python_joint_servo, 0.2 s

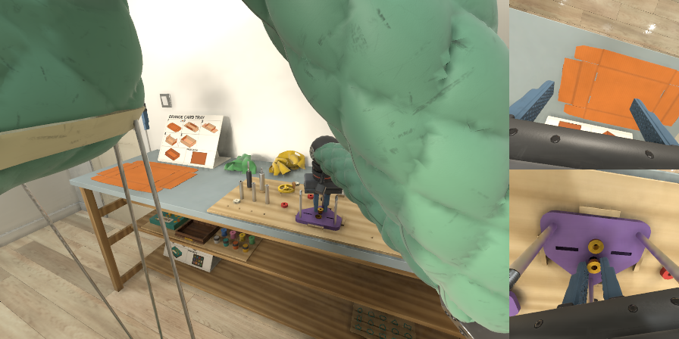R joints 8 35 -29 105 32 -84 14, 641 -274 44, 16 5 -99, -31 95 0, 19. L joints 24 68 -33 111 69 -91 31, 643 506 288, 0 0 -100, 0 100 0, 110. Torso joints 945. Base. Camera -77 -389 458, 84 41 -36, 42 -91 -5
right.servo_j([0.140, 0.603, -0.499, 1.834, 0.555, -1.471, 0.247])
right.gripper.move(0.019)
left.servo_j([0.426, 1.181, -0.571, 1.935, 1.199, -1.589, 0.548])
left.gripper.move(0.110)
torso.move(0.945)
base.move(0.000, 0.000, 0.000)

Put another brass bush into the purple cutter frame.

right.servo_j([0.138, 0.602, -0.501, 1.824, 0.553, -1.461, 0.243])
right.gripper.move(0.000)
left.servo_j([0.426, 1.181, -0.572, 1.934, 1.198, -1.590, 0.548])
